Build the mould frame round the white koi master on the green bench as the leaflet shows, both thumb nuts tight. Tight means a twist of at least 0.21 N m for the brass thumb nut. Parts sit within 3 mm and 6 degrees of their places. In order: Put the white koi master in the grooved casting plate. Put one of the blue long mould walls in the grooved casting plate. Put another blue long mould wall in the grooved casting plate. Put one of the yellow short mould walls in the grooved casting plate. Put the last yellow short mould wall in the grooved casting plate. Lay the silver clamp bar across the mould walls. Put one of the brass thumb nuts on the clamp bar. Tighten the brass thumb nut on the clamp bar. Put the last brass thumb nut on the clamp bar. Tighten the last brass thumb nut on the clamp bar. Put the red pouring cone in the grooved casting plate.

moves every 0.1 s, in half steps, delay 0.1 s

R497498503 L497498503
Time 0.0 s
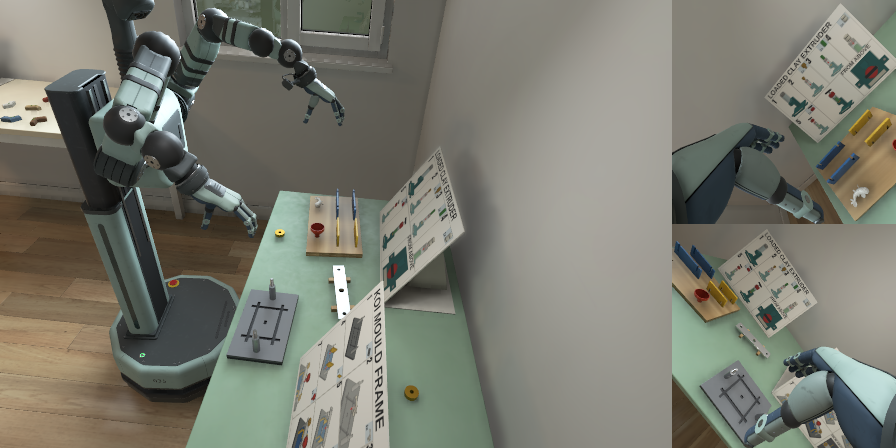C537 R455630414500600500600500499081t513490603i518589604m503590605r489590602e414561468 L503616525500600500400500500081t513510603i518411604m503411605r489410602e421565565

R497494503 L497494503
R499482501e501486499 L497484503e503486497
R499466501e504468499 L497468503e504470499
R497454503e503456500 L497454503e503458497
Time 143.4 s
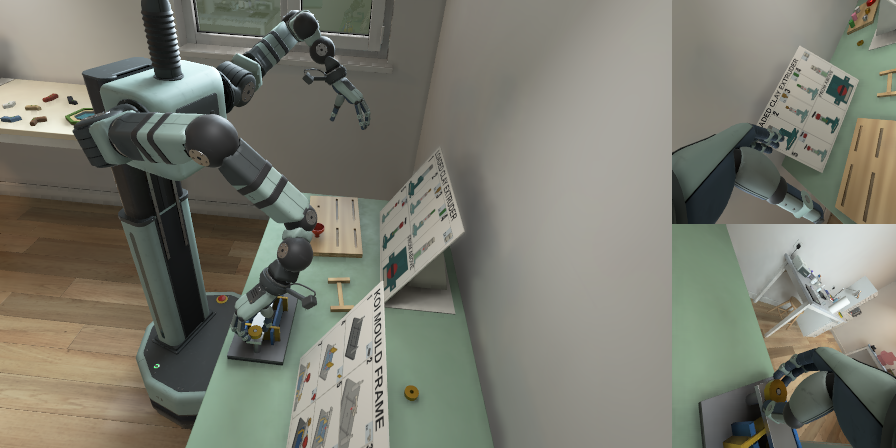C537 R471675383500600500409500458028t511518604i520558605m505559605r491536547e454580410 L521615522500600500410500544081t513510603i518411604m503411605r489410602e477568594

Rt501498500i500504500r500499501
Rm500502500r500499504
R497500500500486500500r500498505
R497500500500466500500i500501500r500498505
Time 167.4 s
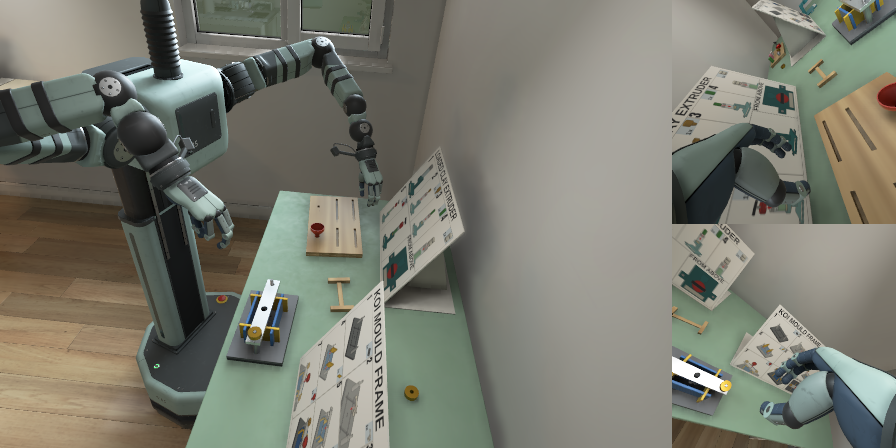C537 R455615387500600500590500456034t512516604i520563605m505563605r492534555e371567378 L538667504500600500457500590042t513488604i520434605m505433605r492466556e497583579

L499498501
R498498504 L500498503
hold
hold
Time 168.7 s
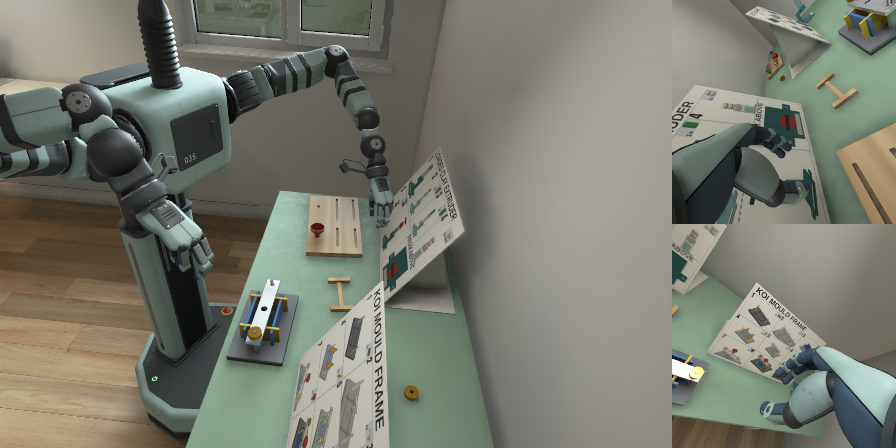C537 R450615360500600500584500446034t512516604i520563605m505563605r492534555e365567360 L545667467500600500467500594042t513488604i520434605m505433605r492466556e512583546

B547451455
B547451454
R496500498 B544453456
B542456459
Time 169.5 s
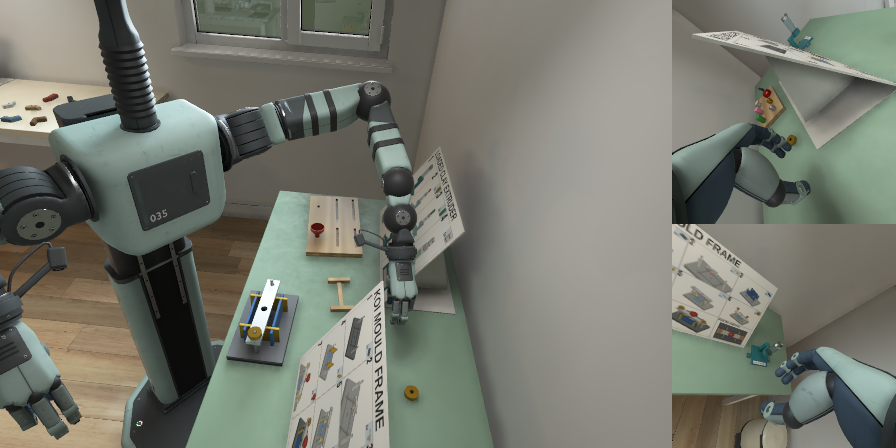C537 R428615304500600500570500429034t512516604i520563605m505563605r492534555e346567324 L545667388500600500489500599042t513488604i520434605m505433605r492466556e531583473

B508492493
hold
hold
hold
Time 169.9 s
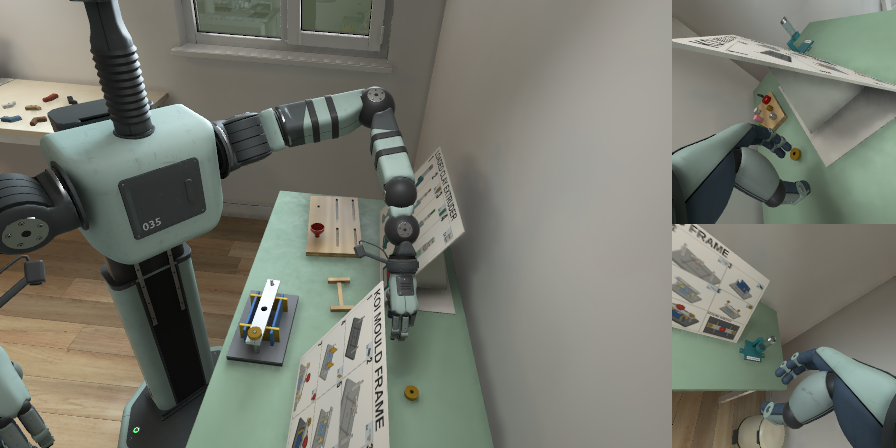C537 R427615303500600499570500428034t512516604i520563605m505563605r492534555e345566322 L545667385500600500490500600042t513488604i520434605m505433605r492466556e531583469

hold
hold
hold
hold
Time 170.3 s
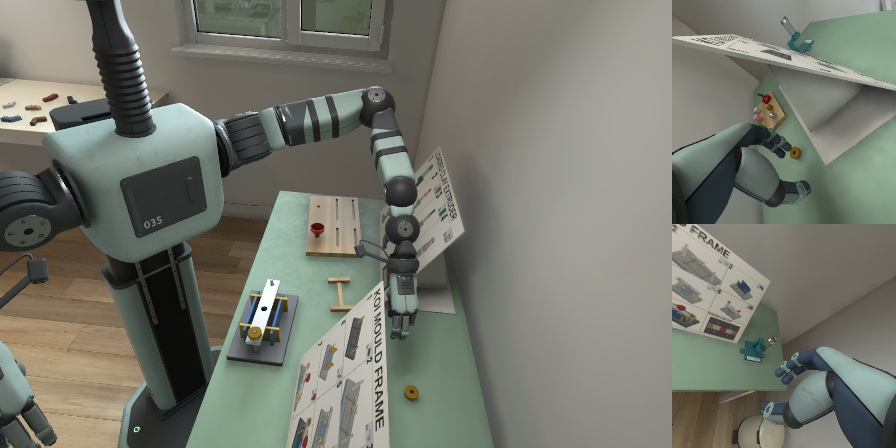C537 R427615302500600500570500428034t512516604i520563605m505563605r492534555e345567322 L545667384500600500490500600042t513488604i520434605m505433605r492466556e531583468

hold
hold
hold
L505508487500506500500
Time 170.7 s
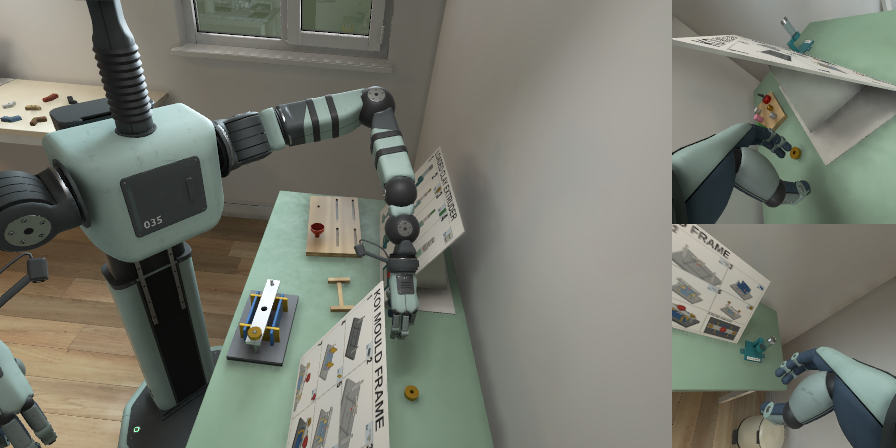C537 R427615303500600500570500428034t512516604i520563605m505563605r492534555e345567322 L545667385500600500490500600042t513488604i520434605m505433605r492466556e531583469

L509518475500512500500
L515530461500518500500
L520536451500522500500
L525542444500524500500
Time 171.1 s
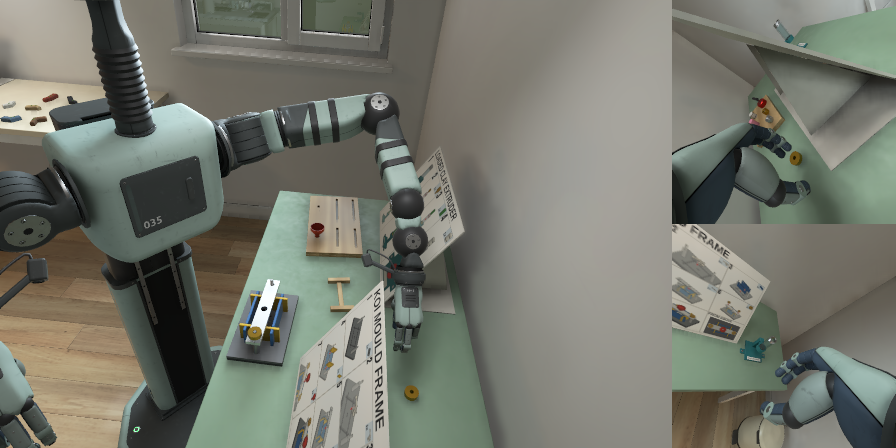C537 R427615302500600500570500428034t512516604i520563605m505563605r492534555e345567322 L548673377500600500502500600042t513488604i520434605m505433605r492466556e533584457

L526546440499528499500
L523544443499526499500
L519538453499522501500
L514526465499516501500
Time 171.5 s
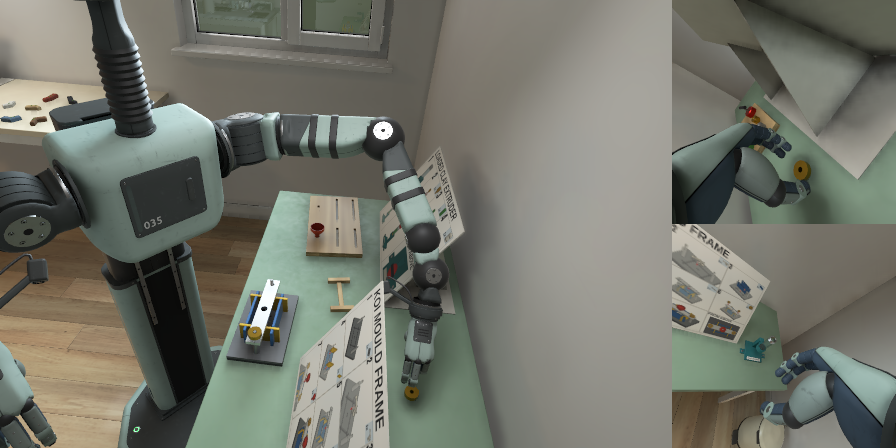C537 R427615302500600500570500428034t512516604i520563605m505563605r492534555e345567322 L553682365500600500520500598042t513488604i520434605m505433605r492466556e534592440

L509518475499512499500
L506508486499508499500
hold
L499500501
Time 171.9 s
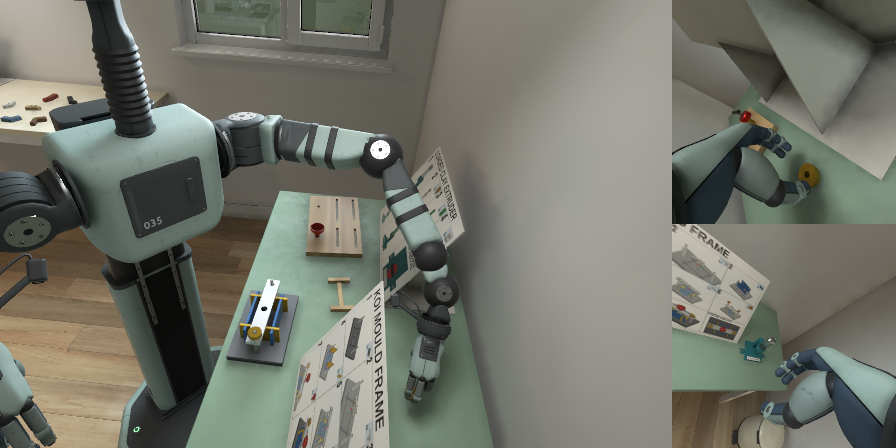C537 R427615302500600500570500428034t512516604i520563605m505563605r492534555e345567322 L555685362500600500526500596042t513488604i520434605m505433605r492466556e533595434

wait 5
L500498503
hold
L501498501
hold
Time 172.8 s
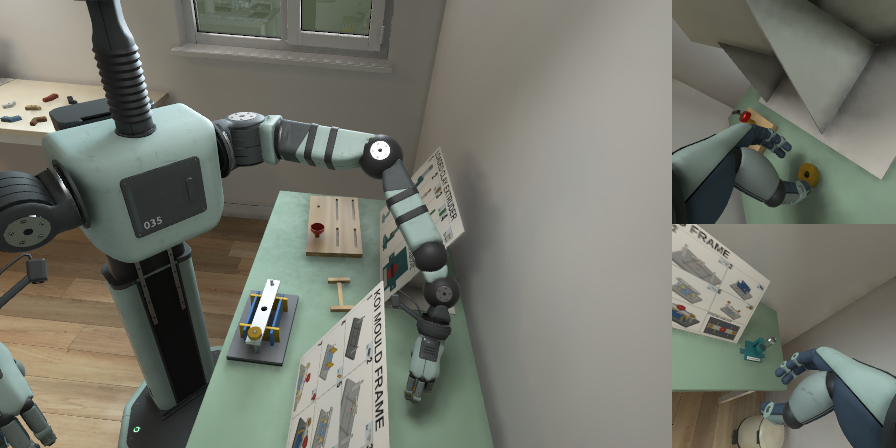C537 R427615302500600500570500428034t512516604i520563605m505563605r492534555e345567322 L555685362500600500526500596042t513488604i520434605m505433605r492466556e533596434

hold
L500512506
L501524510
L501530510
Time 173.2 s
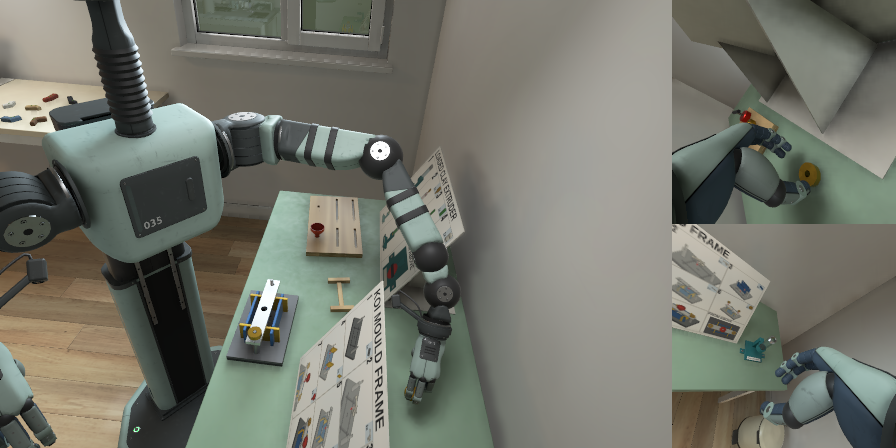C537 R427615302500600500570500428034t512516604i520563605m505563605r492534555e345567322 L555686362500600500526500596042t513488604i520434605m505433605r492466556e533597434

L500526506
L500524503
L499520501
L499512501
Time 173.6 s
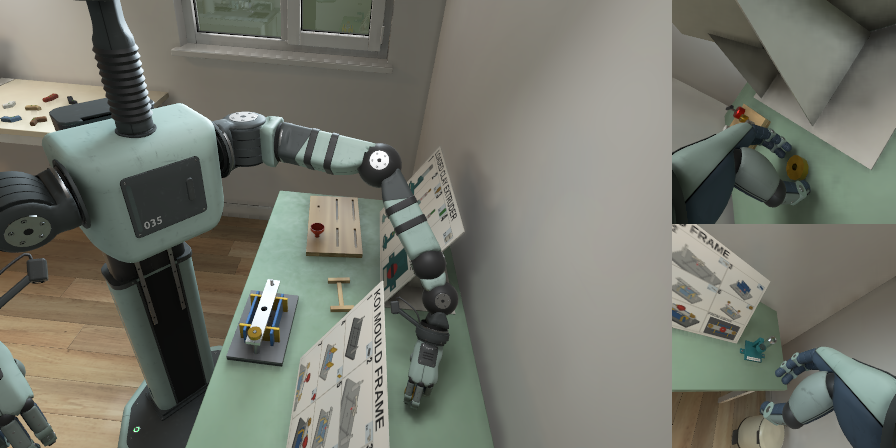C537 R427615302500600500570500428034t512516604i520563605m505563605r492534555e345567322 L555692363500600500526500596042t513488604i520434605m505433605r492466556e532601433

hold
hold
hold
Lt501493501i499503501m498503501
hold
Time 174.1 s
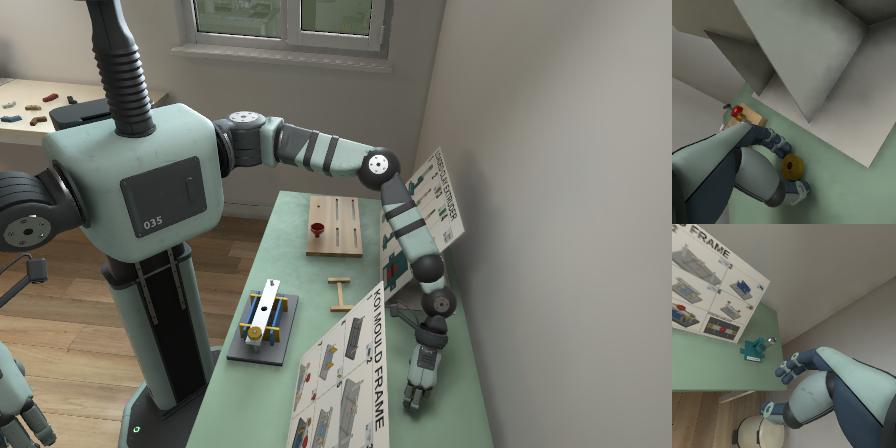C537 R427615302500600500570500428034t512516604i520563605m505563605r492534555e345567322 L555693363500600500526500596041t513487604i519434606m505433606r492466556e532602432

Lt501492501
Lt501493500i500503501m499503501
Lm499503501
Li500503501
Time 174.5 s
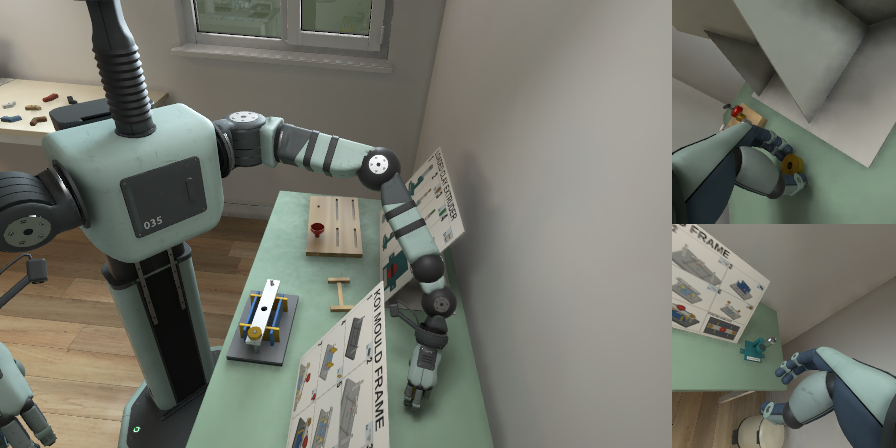C537 R427615302500600500570500428034t512516604i520563605m505563605r492534555e345567322 L555693363500600500526500596028t514478605i519437607m503437607r492466556e532602432

Li500504500m500503501
Li500505499m500504500
Li499506499m500504500
Lt499499499i499506499m500505499
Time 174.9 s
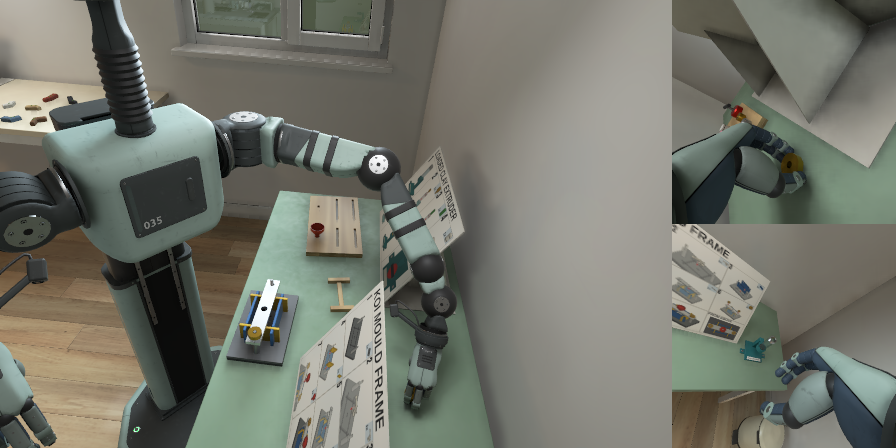C537 R427615302500600500570500428034t512516604i520563605m505563605r492534555e345567322 L555693363500600500526500596024t514478605i519441607m503441608r492466556e532602432

Lt499500499m500505499
Li499505499m501505499
Lt499497499m501505498
L500492503t499493499i500504499m501505498
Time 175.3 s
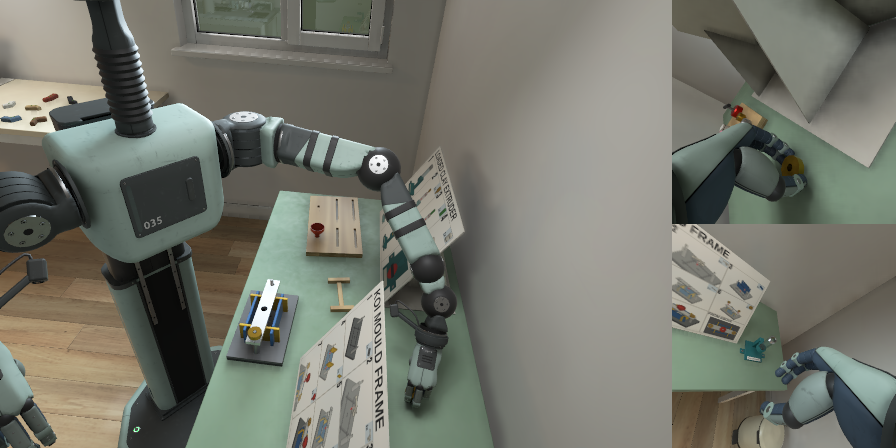C537 R427615302500600500570500428034t512516604i520563605m505563605r492534555e345567322 L555693363500600500526500596024t513481605i518445606m503445607r492466556e532602432

L500486503t500490498m501505498
L500482503
L498478504500498500500
L498470515500490500500t499494499
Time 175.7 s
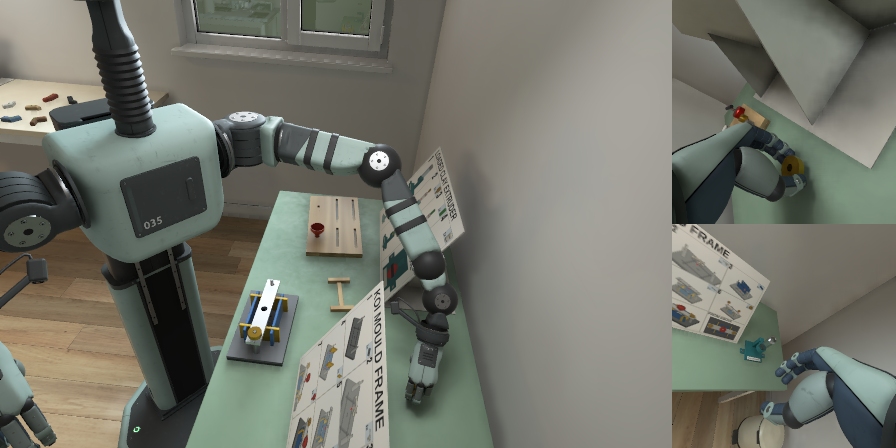C537 R427615302500600500570500428034t512516604i520563605m505563605r492534555e345567322 L555690363500600500526500597023t513480605i518445606m504445607r492466556e533599434

L496460528500482500500t499493499
L496448542500472500500t499493500e508456567
L495436554500464500500t499493500e504452584
L494424566500456500500t499492499e498452600
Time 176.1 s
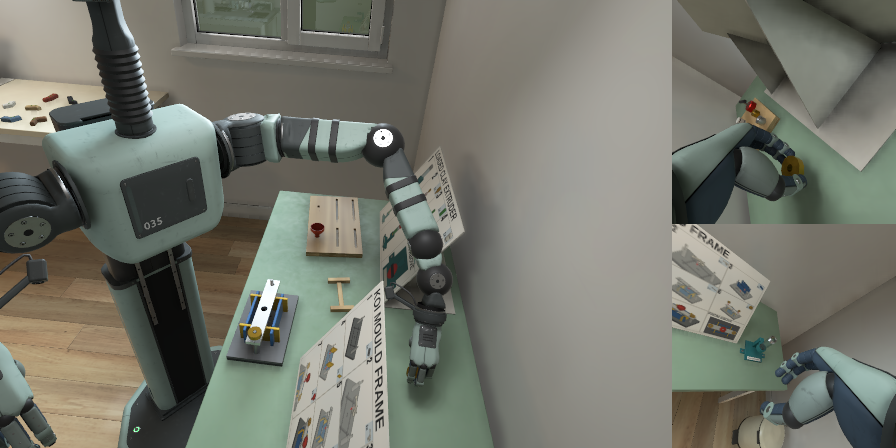C537 R427615302500600500570500428034t512516604i520563605m505563605r492534555e345567322 L555680371500600500507500600023t513481605i518445606m504445607r492466556e534590447

L492416570500450500500t499488497e489454603
L491414572501448501500e481462603
L489410570501446501500
L482408563501444501500
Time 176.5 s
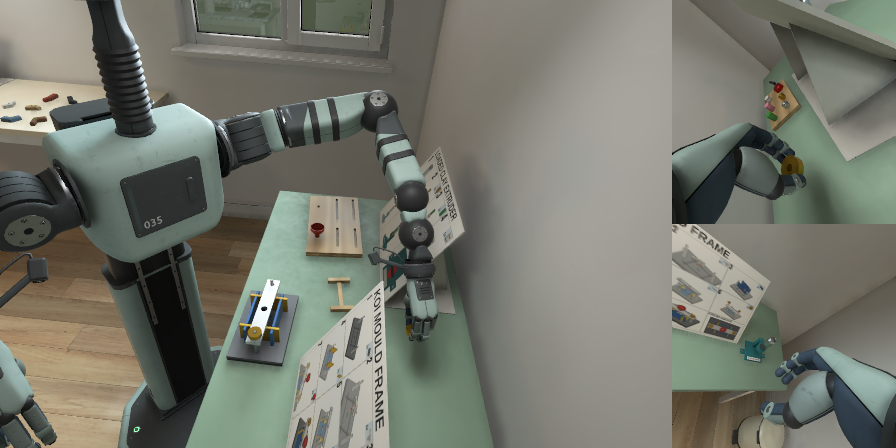C537 R427615302500600500570500428034t512516604i520563605m505563605r492534555e345567322 L553662385500600499470500595022t512479605i518445606m504444607r492466556e531582469

L473406553503444500500
L461400537503442500500
L450398520503440500500
L442402502503440500500
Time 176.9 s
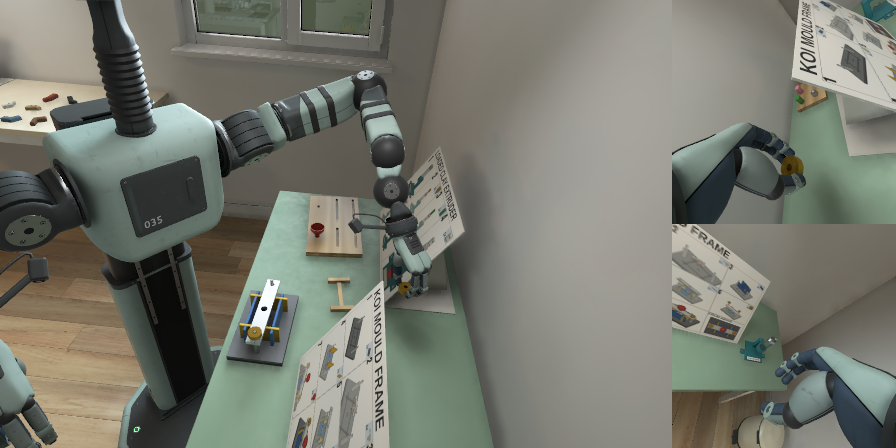C537 R427615303500600500570500428034t512516604i520563605m505563605r492534555e345567322 L546642393499600499434500575022t512479605i518445606m504444607r492466556e526573477

L437408491503442500500
L431410482501444499500
L429412476501446499500e434376400
L427418475501444501500e406376399
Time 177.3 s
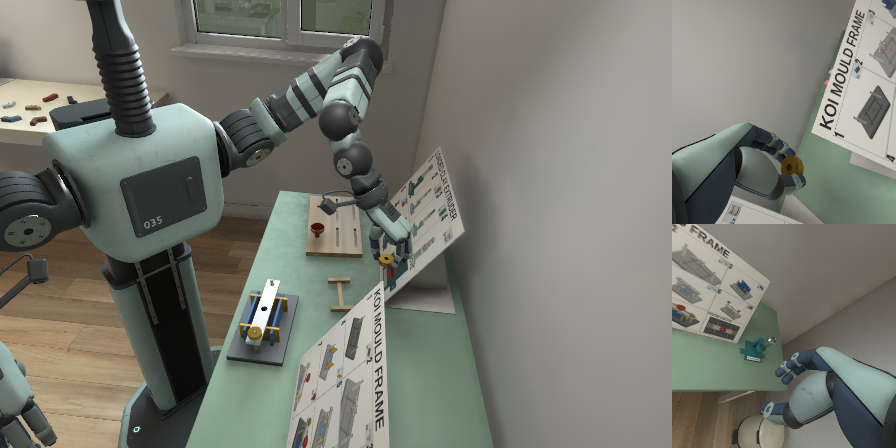C537 R427615302500600500570500428034t512516604i520563605m505563605r492534555e345566322 L533624390500600499410501544022t512479605i518445606m504444607r492466556e517550461

L430430478501442501500e390392403
L445466483500442500500e406428405
L462508489500446500500e430462407
L482536495501458501500e456486421
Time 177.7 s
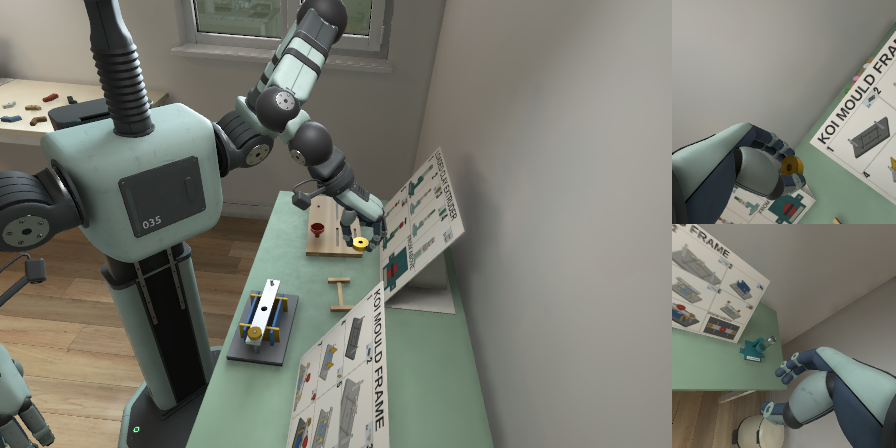C537 R427615302500600500570500428034t512516604i520563605m505563605r492534555e345566322 L521616386501600500400501505022t512479605i518445606m504444607r492466556e498534442

L494542500501470501500e481502439
L500528503499484501500e497508465
hold
L498500504
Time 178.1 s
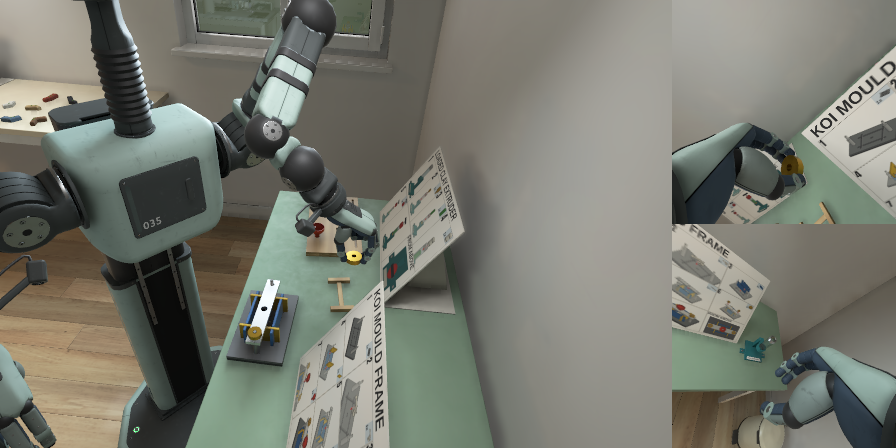C537 R427615302500600500570500428034t512516604i520563605m505563605r492534555e345566322 L520622385500600500400500491022t512479605i518445606m504444607r492466556e495534434

L498498504500500500500
hold
B498497506
B494492518
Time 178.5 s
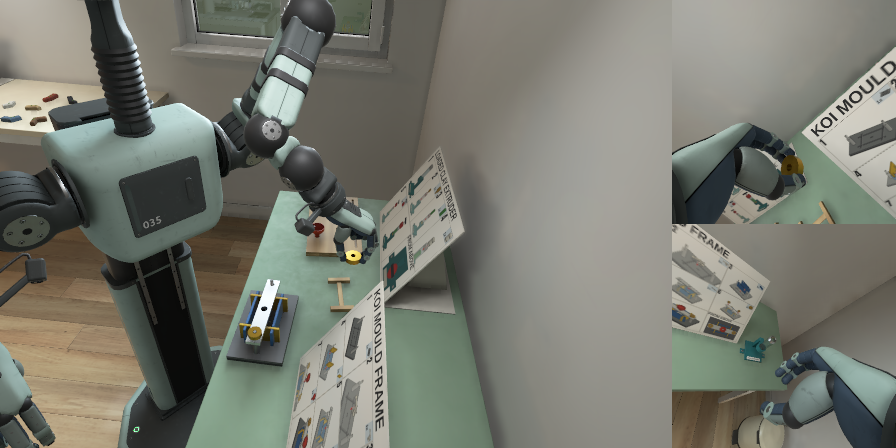C537 R427615302500600500570500428034t512516604i520563605m505563605r492534555e345567322 L520622386500600500400500490022t512479605i518445606m504444607r492466556e495534434

B489485531
B485480543
B482475554
B479470563
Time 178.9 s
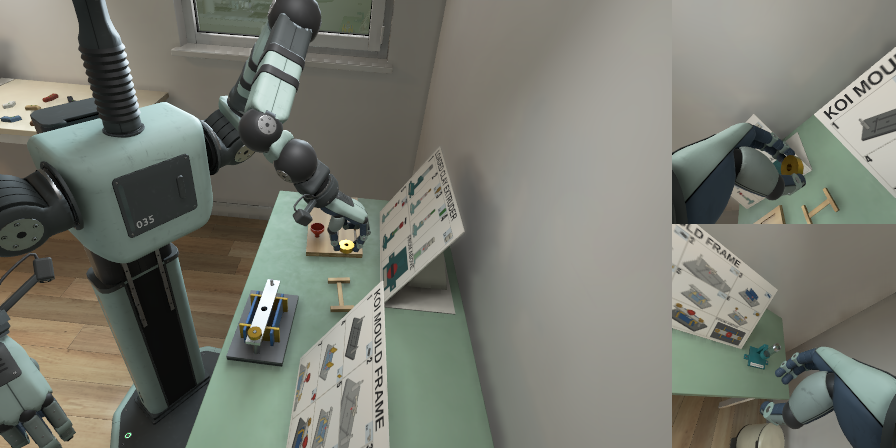C537 R432615304500600500578500437034t512516604i520563605m505563605r492534555e348567314 L515622398500600500402500479022t512479605i518445606m504444607r492466556e484534443

B477466571
B475463576
B475462579
B475462580
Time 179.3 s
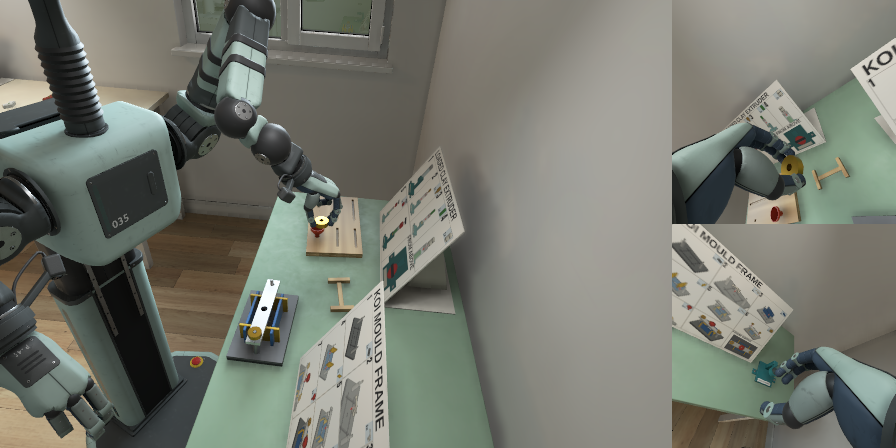C537 R441615307500600500589500455034t512516604i520563605m505563605r492534555e356566299 L501622417500600500409500458022t512479605i518445606m504444607r492466556e461534454

B475463579
B475464575
B478467568
B480471562
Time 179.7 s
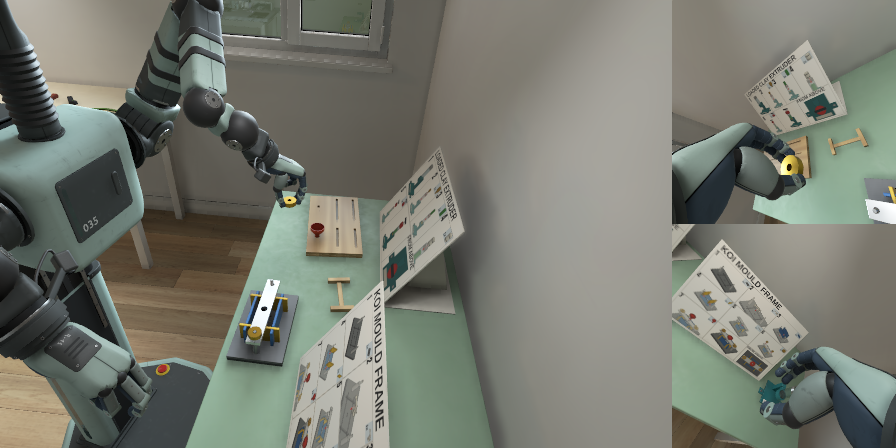C537 R448615312500600500597500476034t512516604i520563605m505563605r492534555e368566286 L483622433500600500420500440022t512479605i518445606m504444607r492466556e437534460

B483476553
B486481541
B490486529
B495493516
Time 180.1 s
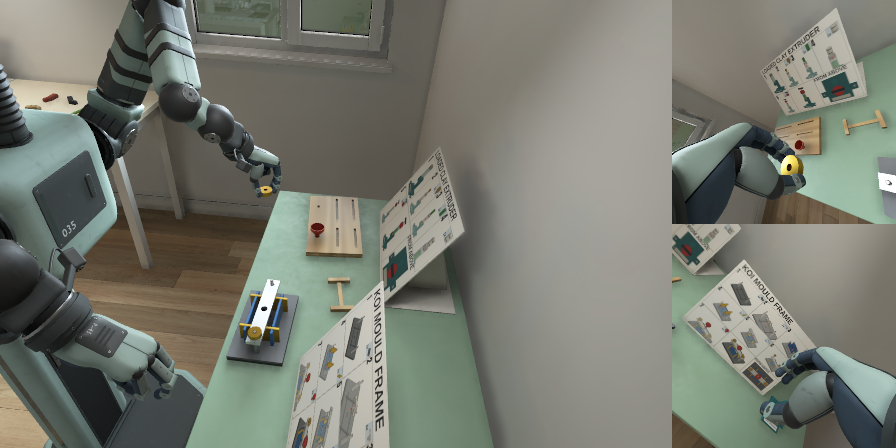C537 R452615316500600500599500488034t512516604i520563605m505563605r492534555e376566280 L471622440500600500429500430022t512479605i518445606m504444607r492466556e422534462

hold
hold
hold
hold
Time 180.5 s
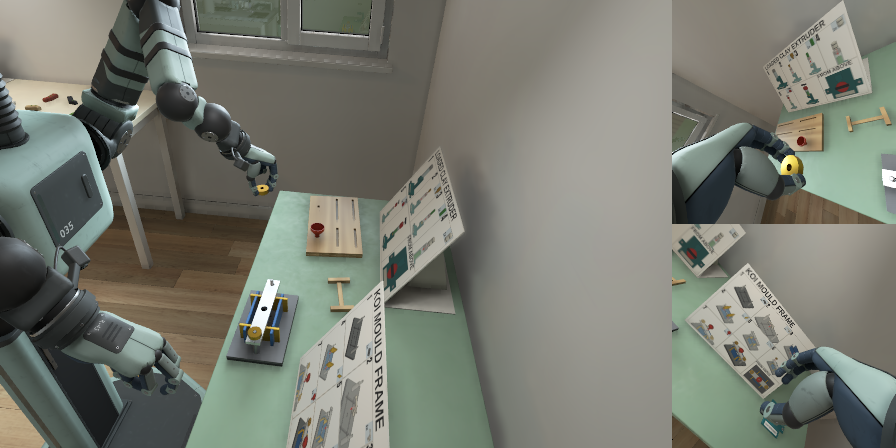C537 R453615317500600500599500489034t512516604i520563605m505563605r492534555e377566280 L471622441500600500429500429022t512479605i518445606m504444607r492466556e421534462

hold
L497512494500490500500
L502528490500478500500
L505546485500464500500e535518432
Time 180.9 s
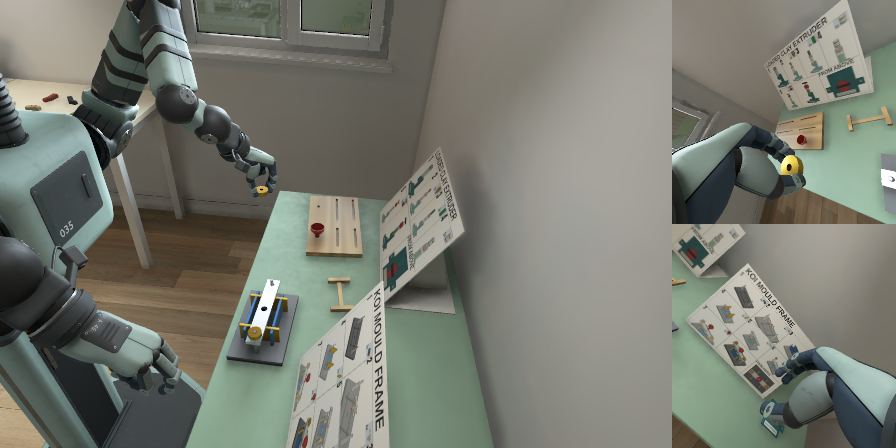C537 R452615317500600500599500489034t512516604i520563605m505563605r492534555e376567280 L471625439500600500435500424022t512479605i518445606m504444607r492466556e424535458

L505558479500456500500e540528416
L505570473500446500500e546542408
L505578468499440499500e551558408
L505582468500436497500
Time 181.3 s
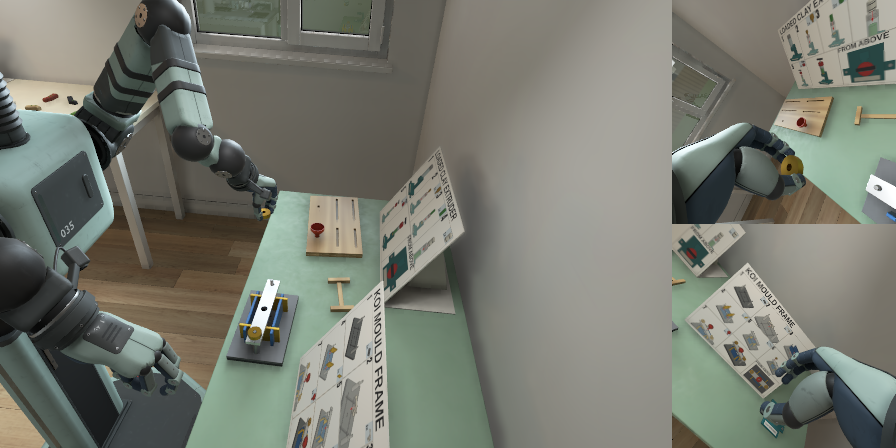C537 R453615317500600500599500489034t512516604i520563605m505563605r492534555e376566280 L473639434500600500467500406022t512479605i518445606m504444607r492466556e432544440

L507586466499434499500
L507584469499436499500
L508580471500438500500
L505570473500446500500
